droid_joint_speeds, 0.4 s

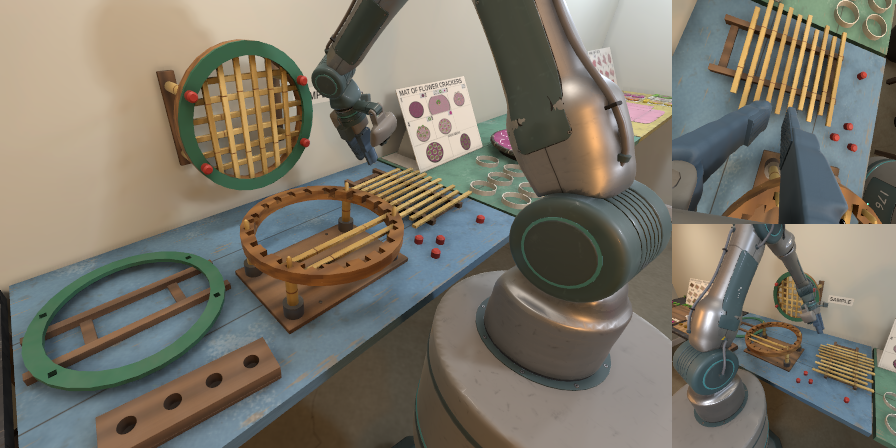R joints -1 30 103 -38 52 -72, 583 -107 175, 5 -49 -87, -99 -15 3, 18. Torso joints 160. Base. Camera -91 427 516, 71 -45 -54, -53 -85 0

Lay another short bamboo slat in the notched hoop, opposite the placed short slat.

[0.31, 0.46, -0.62, 0.02, -0.05, -0.35, 0.80, 0.000, 0.000, 0.000, 0.000]
